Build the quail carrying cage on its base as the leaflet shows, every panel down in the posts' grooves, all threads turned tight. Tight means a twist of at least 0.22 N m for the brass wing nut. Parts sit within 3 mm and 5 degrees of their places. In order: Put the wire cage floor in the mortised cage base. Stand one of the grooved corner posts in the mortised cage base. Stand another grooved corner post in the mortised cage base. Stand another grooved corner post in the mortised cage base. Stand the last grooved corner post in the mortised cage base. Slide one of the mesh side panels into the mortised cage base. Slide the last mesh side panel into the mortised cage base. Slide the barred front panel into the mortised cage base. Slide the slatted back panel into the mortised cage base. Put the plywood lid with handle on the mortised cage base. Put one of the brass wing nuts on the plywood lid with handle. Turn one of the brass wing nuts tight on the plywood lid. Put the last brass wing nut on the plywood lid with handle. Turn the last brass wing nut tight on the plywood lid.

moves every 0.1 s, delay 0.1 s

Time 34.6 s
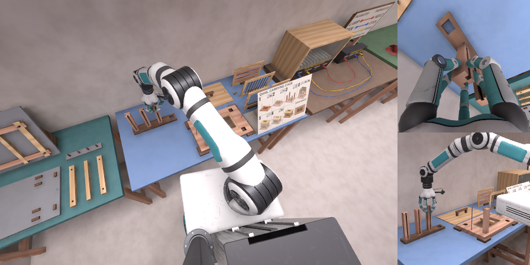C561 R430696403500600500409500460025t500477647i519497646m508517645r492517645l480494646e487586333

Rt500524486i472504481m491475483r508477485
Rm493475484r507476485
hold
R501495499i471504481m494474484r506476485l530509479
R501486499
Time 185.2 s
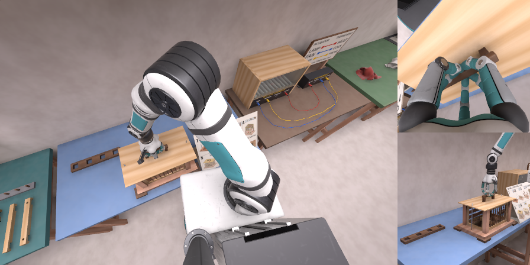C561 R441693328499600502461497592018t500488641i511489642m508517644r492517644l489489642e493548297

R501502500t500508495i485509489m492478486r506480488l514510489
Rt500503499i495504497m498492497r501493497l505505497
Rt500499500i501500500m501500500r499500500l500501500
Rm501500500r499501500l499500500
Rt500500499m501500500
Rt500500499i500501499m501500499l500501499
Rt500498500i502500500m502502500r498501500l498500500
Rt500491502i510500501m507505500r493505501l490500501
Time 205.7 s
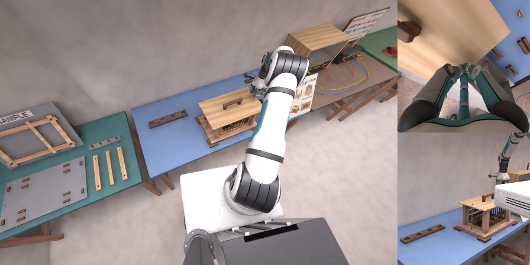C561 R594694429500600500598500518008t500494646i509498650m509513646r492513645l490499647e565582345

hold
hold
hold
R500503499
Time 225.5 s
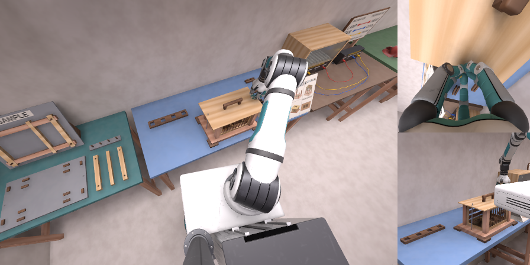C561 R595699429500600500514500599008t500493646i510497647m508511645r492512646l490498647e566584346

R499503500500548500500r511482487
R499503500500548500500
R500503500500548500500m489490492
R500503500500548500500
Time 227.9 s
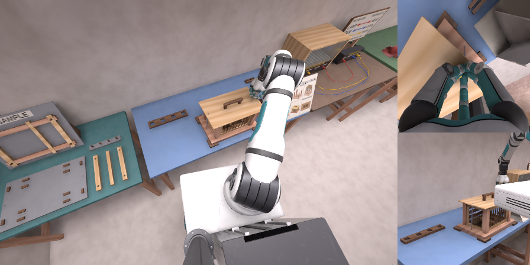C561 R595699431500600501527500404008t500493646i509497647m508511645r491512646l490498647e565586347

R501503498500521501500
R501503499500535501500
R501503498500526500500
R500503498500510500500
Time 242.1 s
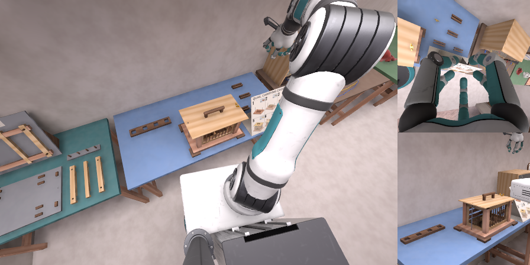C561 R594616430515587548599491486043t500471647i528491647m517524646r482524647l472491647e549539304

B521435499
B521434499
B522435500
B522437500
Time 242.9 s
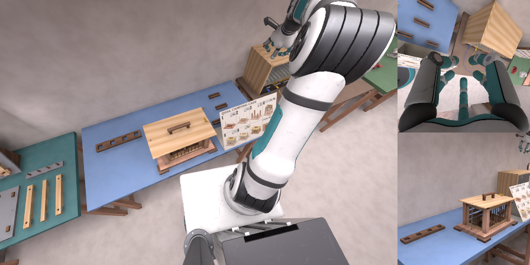C561 R594616430515587548599491486043t500471647i528491647m517524646r482524647l472491647e549540304

B515454499
B513461499
B511468500
B509475500
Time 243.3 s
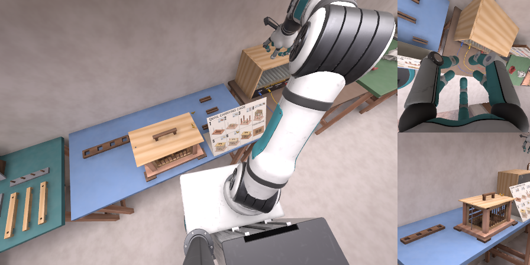C561 R594616430514587548599491486043t500471647i528491647m517524646r482524647l472491647e551540306

B506482500
B503490500
hold
hold
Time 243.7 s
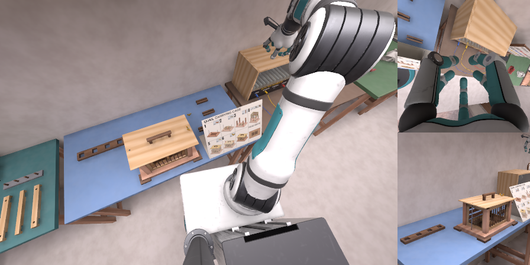C561 R594616430514587548599491486043t500471647i528491647m517524646r482524647l472491647e551540306

hold
hold
hold
R488510504
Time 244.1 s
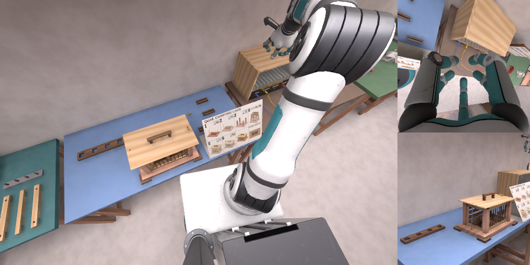C561 R594616430515587548599491486043t500471647i528491647m517524646r482524647l472491647e552539306

R475521510500499500500
R467529513499495500500
R464532513499491500500
R462534512499485500500
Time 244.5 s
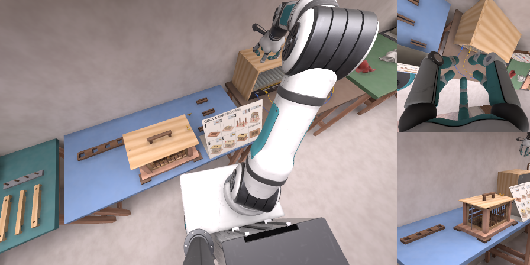C561 R583626434512587547599491491043t500471647i528491647m517524646r482524647l472491647e550541310

R462535510498481500500
R463536509498480500500
R462536507500479499500
R463536505501479498500
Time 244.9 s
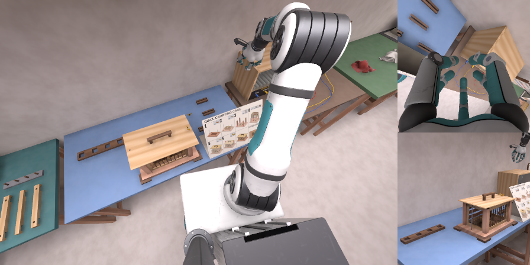C561 R565641439499588547598490519043t500471647i528491647m517524646r482524647l472491647e548545317

R463537503502480498500
R463538502503480497500
R463537501503480496500
R463537500504480495500
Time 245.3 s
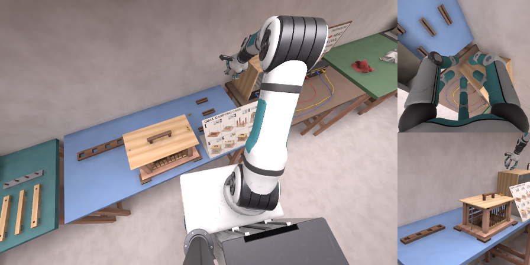C561 R548658441489587547586485548043t500471647i528491647m517524646r482524647l472491647e546550324

R463538498505480495500
R463537497504480494500
R463536496503481493500
R462537495501481493500
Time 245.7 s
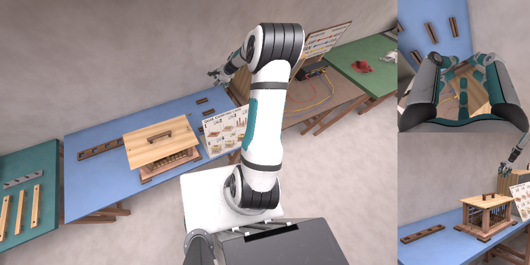C561 R533672441483586548569476568043t500471647i528491647m517524646r482524647l472491647e541556331

R462537495499481493500
R462536495498481493500
R461535493496481492500
R461535493494481491500
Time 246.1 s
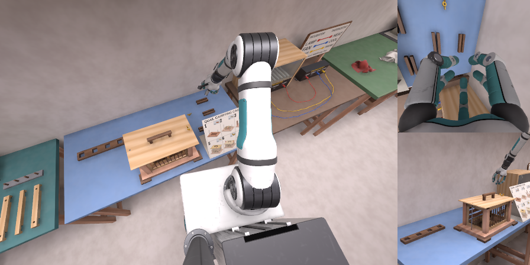C561 R514691439479589540539470587043t500471647i528491647m517524646r482524647l472491647e534564339

R462535493493481491500
R463536492492481491500
R464537491491481490500
R466539492491481490500
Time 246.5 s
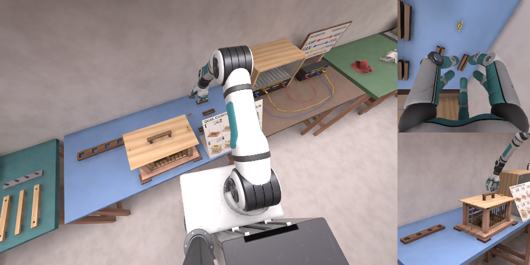C561 R499705436482595526512476596043t500471647i528491647m517524646r482524647l472491647e524577346

R469541493491481490500
R474543493492481491500
R479544494493482492500
R486540496495485493500
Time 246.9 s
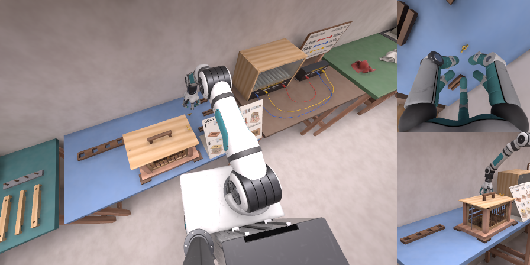C561 R485723432493599508480491598043t500471647i528491647m517524646r482524647l472491647e513598351

R492532497496489495500
R498521498498494498500
R500513499
R500507500500500500500
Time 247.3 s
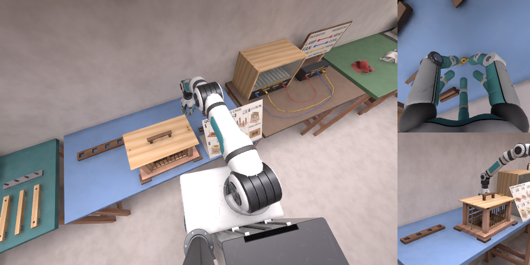C561 R481738431500600500462500593043t500471647i528491647m517524646r482524647l472491647e509616352

hold
hold
hold
hold
R502509499500503500500
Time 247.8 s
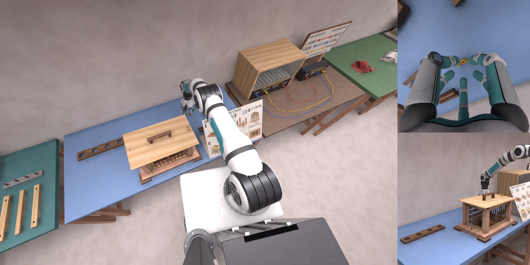C561 R481739431500600500463500593043t500471647i528491647m517524646r482524647l472491647e509619352

R503517498500506500500
R502519498
R501516499
R501513499
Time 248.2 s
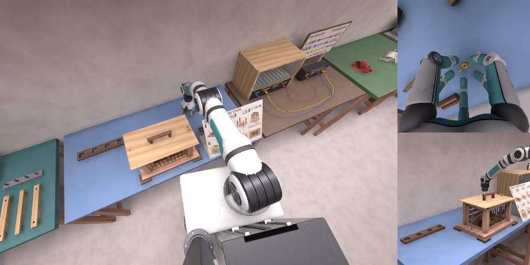C561 R481745431500600500468500595043t500471647i528491647m517524646r482524647l472491647e509624352

R501509499
R501505499
hold
hold
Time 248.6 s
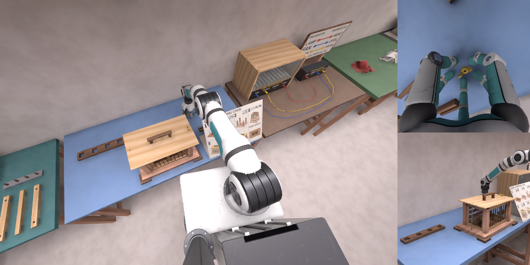C561 R482749431500600500468500595043t500471647i528491647m517524646r482524647l472491647e509629352

hold
Rt500504500i496501500m499498500r503497500l504501500
Rt500505500i495501500m498496500r504495500l506501500
Rt500505500i495502500l506502500
Rt500505500i495502500m497496500r504495499l506502499
Rt500505500i495502500m497496500r504495499l506502499
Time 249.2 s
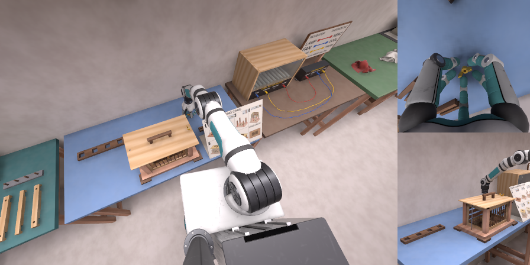C561 R482749431500600500468500595035t500475647i524492647m516521646r485520647l477492647e509629352

Rt500505500i495502500r503495500l506502500
Rt500505500i495502500m497496500r503496500
Rt500505500i494502500m497496500r503496500l505501500
Rt500505500i494502500m497496500r503496500l506502500
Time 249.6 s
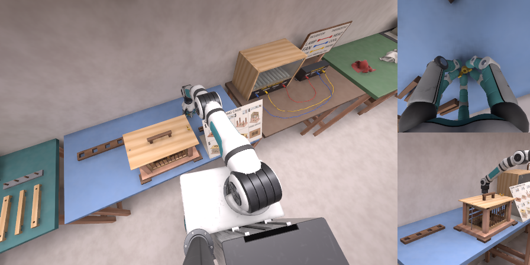C561 R482749431500600500467500595023t500481647i519494647m513517647r489515647l483494647e509629352

Rt500506500i494502500m497496500r503496500l506502500
Rt500506500i494502500m497496500r500499500l506502500
Rt500506500i493502499m499500500l507503499
Rt500506499i493502499m500500499l508503500
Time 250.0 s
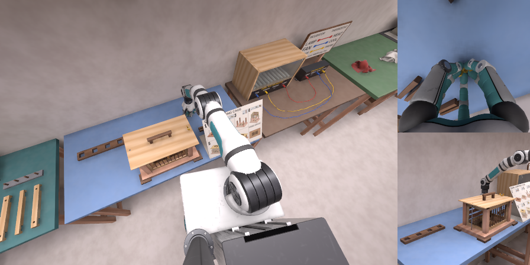C561 R481749431500600500468500595015t500487647i514496648m510514647r491513648l487495648e509629352

Rt500507499i491503501m500500499l509504501
Rt500504498i491503499m498496498r503496498l509503498
Rt500505496i492502494m496494497r504493496l508502493
Rt500505496
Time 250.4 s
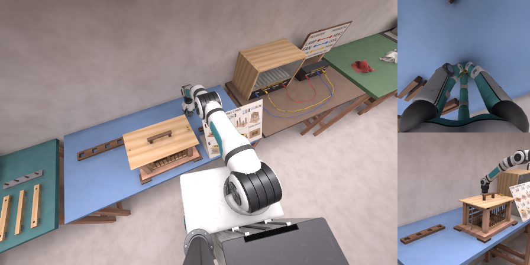C561 R481749431500600500467500595014t500490649i511497652m510515647r490514648l490497651e509629352

hold
Rt500504498r504494497
Rt500505497i491503494m496493497r505493496l510503494
Rt500508495i486504491m493490494r508489493l514504491
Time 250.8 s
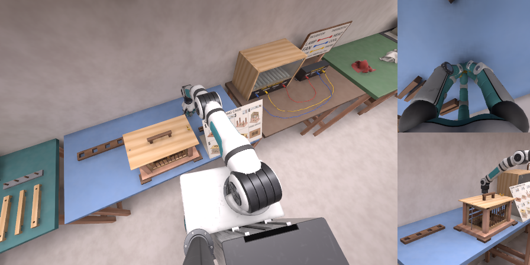C561 R481749431500600500467500595011t500491647i511497648m509513646r491513647l490497648e509629352

R500496499t500509494i485505490m492489493r509488492l516505490
R500488499t500509495
R500477499
R498467497r508489493
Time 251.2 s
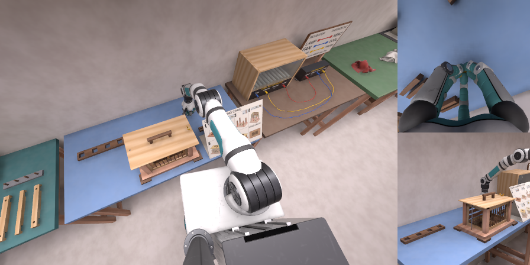C561 R481745431500600500467500595009t500492646i510497648m508512646r492512647l490497648e509626352

R494459493
R488455487
R482456482499493500500
R478459479499481500500
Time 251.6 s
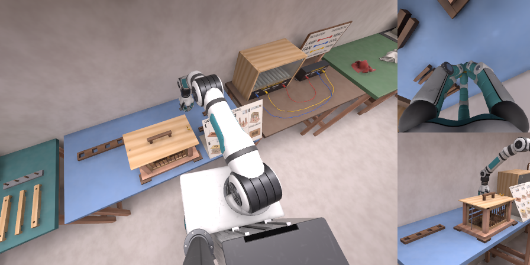C561 R477727427500600500466500594009t500492646i510497648m508512646r492512647l490497648e508607351

R474463476500474500500
R471467473500472500500
R470470471499472500500
R469473470499472500500
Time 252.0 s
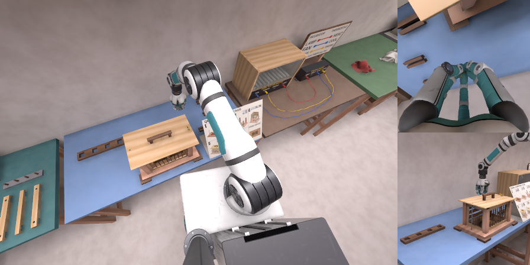C561 R465711416500600501432500574009t500492646i510497648m508512646r492512647l490497648e502589344

R467475469500472500500
R466477468500472500500
R466478467499472500500
R467480467499472500500r507488493
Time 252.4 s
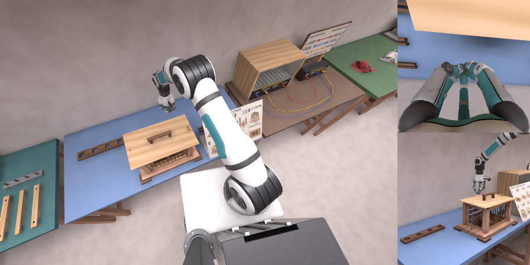C561 R450700402500600501408500538009t500492646i510497648m508512646r492512647l490497648e496578335

R467482465500472500500
R467485464500472500500
R468487462500473500500
R470490460499473500500
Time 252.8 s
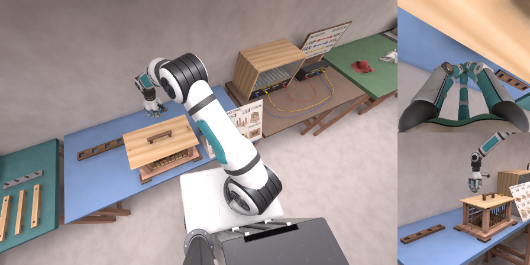C561 R434692387500600501400500495009t500492646i510497648m508512646r491512647l490497648e490571326

R471491458499472501500
R473492457500472501500m494489494
R475493456500472500500
R477493454500472500500
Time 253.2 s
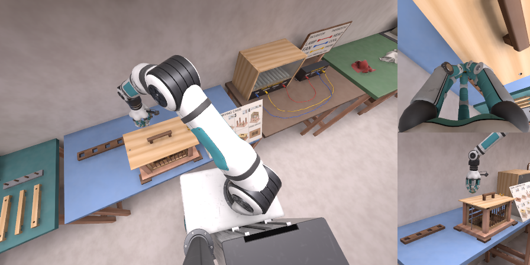C561 R422689371500600501409500459009t500492646i510497648m508512646r491512647l490497648e485567316

R478493454500472500500m493489493l515505491
R479493454499472500500
R480493456499474500500
R481493459500476500500
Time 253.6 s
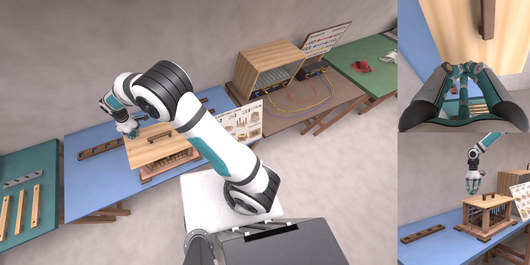C561 R411685348500600500439500421009t500492646i510497648m508512646r491512647l490497648e481563306

R485495466500480500500
R490497476499486501500
R495498487499492501500
R499499495
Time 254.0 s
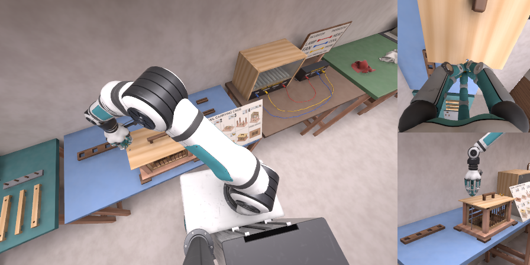C561 R404683335500600500463500407009t500492646i510497648m508512646r491512647l490497648e479561299

R501500498500499500500
hold
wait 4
R502501500
hold
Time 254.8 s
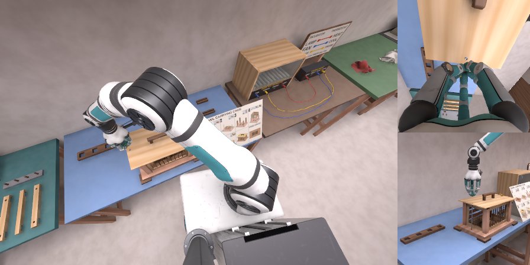C561 R404683334500600500464500407009t500492646i510497648m508512646r491512647l490497648e479561298

hold
R501500500
hold
R501502500
R502511499
R502519499
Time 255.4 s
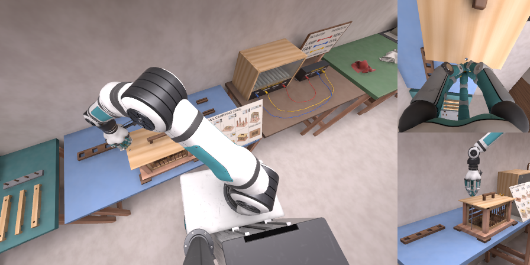C561 R404684335500600500464500407009t500492646i510497648m508512646r491512647l490497648e479561299

R501522499
R501520499
R501515499
R501511500
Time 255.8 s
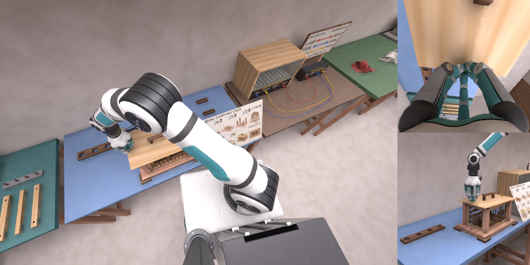C561 R404693334500600500464500407009t500492646i510497648m508512646r491512647l490497648e476565300

R501509500
R502507500
R502506499t500505497i490503494m496494496r505493495l511504494
Rm496494497
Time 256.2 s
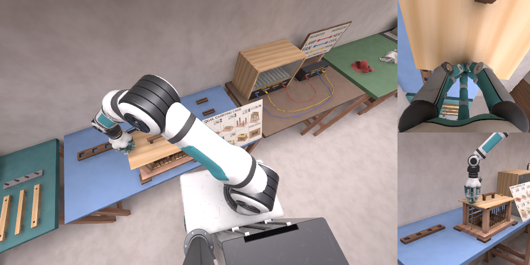C561 R404695334499600500464500407009t500492646i510497648m508511646r491512647l490497648e474567301

Rl511504494
Rt500506497r505493496
hold
hold
R502501499
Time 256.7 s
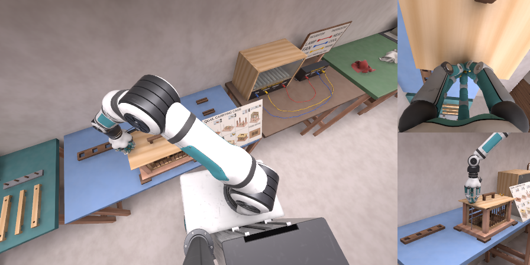C561 R404695334500600500464500407009t500491646i510496648m509511646r491512646l490496648e474567301

R502498500
R503500500
R503502501
R502504500
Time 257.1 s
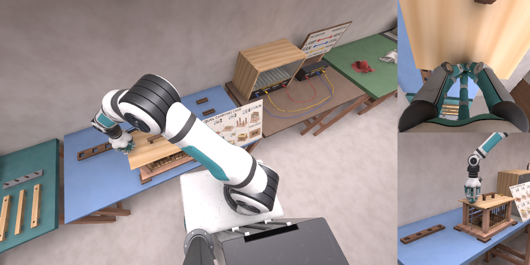C561 R404694334500600500464500407010t500491646i511496648m509512647r492512647l490497648e475566300

R502506500
R502506500
hold
hold
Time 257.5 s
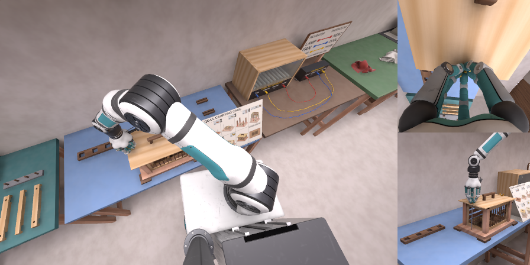C561 R404695335499600500464500407010t500491646i511496648m509512646r491512647l490497648e474567301

R502502500
R502498499
R502500499
R501502498
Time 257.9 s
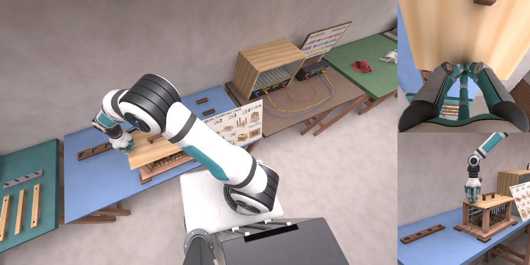C561 R405694334500600500464500407010t500491646i511496648m509512647r492512647l490497648e475566300

R501505499
R501506499
R501506499m495494496
hold
